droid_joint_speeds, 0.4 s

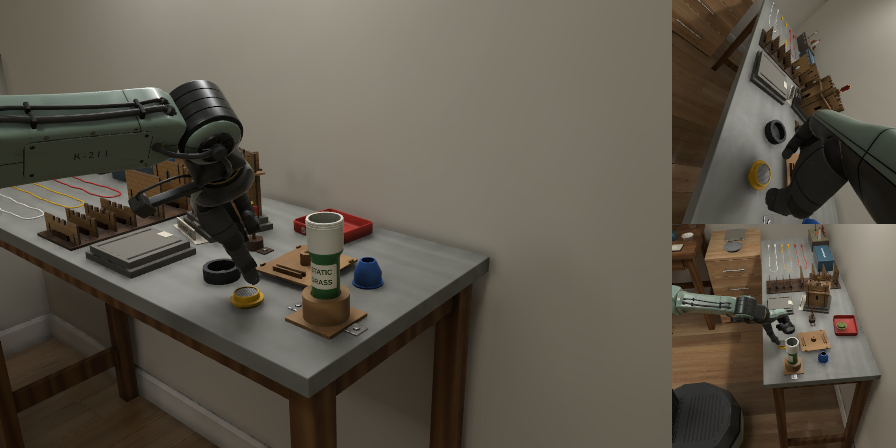R joints 14 1 87 35 -63 -91, 567 -17 64, 30 -17 -94, 49 87 0, 32, tips 19 21 148, 19 92 150, 8 52 89, -13 48 79. Torso joints 827. Base. Camera 34 -608 405, 74 58 -34, 62 -79 -1

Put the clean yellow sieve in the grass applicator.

[-0.01, 0.04, -0.28, 0.08, 0.20, -0.16, 0.72, 0.000, 0.000, 0.000, 0.000, 0.000, 0.000, 0.000, 0.000, 0.000, 0.000, 0.000, 0.000, 0.000, 0.000, 0.000, 0.000]
